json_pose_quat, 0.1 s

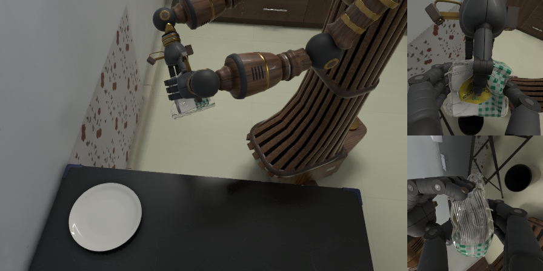R 556 0 874, 0 84 -54, 0 -54 -84, 30, tips 0 -23 144, 23 23 146, 0 25 147, -23 24 147. L 562 4 890, 0 -70 -71, -100 0 0, 86, tips 0 56 145, 23 -47 147, 0 -48 147, -23 -48 147. Camera 808 750 1713, -22 -53 -82, -93 37 1
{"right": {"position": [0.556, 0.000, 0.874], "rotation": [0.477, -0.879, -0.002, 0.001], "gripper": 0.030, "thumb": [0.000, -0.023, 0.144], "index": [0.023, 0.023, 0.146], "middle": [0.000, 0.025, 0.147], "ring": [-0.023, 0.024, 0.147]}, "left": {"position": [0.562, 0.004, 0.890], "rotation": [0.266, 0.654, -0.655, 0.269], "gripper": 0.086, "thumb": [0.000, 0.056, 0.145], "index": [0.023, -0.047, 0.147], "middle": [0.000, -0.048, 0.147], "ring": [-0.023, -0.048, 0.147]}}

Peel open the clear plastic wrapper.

{"right": {"position": [0.556, -0.003, 0.875], "gripper": 0.015, "thumb": [0.000, -0.012, 0.140], "index": [0.023, 0.016, 0.144], "middle": [0.000, 0.016, 0.145], "ring": [-0.023, 0.016, 0.144]}, "left": {"position": [0.561, 0.006, 0.888], "rotation": [0.264, 0.654, -0.656, 0.267], "gripper": 0.071, "thumb": [0.000, 0.039, 0.146], "index": [0.023, -0.038, 0.147], "middle": [0.000, -0.038, 0.146], "ring": [-0.023, -0.037, 0.146]}}
